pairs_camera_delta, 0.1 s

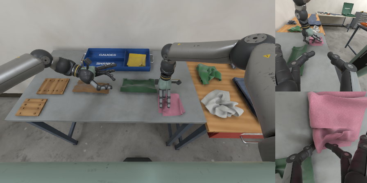R 158 26 768, 0 71 70, 2 70 -71, 24, tips 0 -23 144, 23 100 131, 0 18 146, -23 101 130. L -135 -45 587, 93 33 19, -16 80 -58, 34, tips 0 27 145, 23 -103 129, 0 -25 147, -23 -102 129. Base. Head 0 54. Camera 664, 0 -58 -81

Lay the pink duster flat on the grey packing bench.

R: position x=+0 y=-1 z=+1 grip=+2 thumb thumb_x=+0 thumb_y=+0 thumb_z=+1 index index_x=+0 index_y=+2 index_z=-2 middle middle_x=+0 middle_y=+1 middle_z=+1 ring ring_x=+0 ring_y=+0 ring_z=-1 | L: position x=+0 y=+0 z=+0 thumb thumb_x=+0 thumb_y=+0 thumb_z=+0 index index_x=+0 index_y=-1 index_z=+0 middle middle_x=+0 middle_y=+0 middle_z=+0 ring ring_x=+0 ring_y=+0 ring_z=+0 | base forward=+0 left=+0 turn_left=+0.0 | head pan=-0.1 tilt=+0.0
